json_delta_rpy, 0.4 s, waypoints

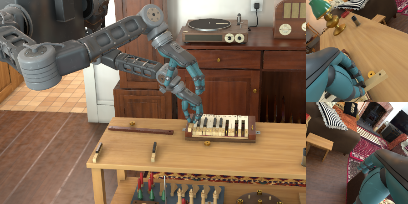R 587 -60 465, 0 0 -100, 100 0 0, 96, tips 15 -12 123, 21 106 124, 4 106 125, -13 107 122. L 374 422 107, 1 3 -100, -97 -25 -1, 7, tips 15 -36 125, 24 -58 125, 7 -58 126, -10 -42 56. Base. Camera 1244 -1328 1019, -48 79 -39, 86 50 -4

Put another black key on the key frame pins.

{"right": {"position": {"x": -0.1, "y": -0.3, "z": 0.0}}, "left": {"position": {"x": 82.5, "y": 99.0, "z": -3.8}, "rotation": {"roll": 2.1, "pitch": 0.0, "yaw": 5.6}, "grip": 0.00, "thumb": {"thumb_x": 0.7, "thumb_y": -13.5, "thumb_z": -4.7}, "index": {"index_x": -1.1, "index_y": 5.2, "index_z": -1.5}, "middle": {"middle_x": -0.6, "middle_y": 7.0, "middle_z": -3.2}, "ring": {"ring_x": 0.0, "ring_y": 0.0, "ring_z": -0.1}}}
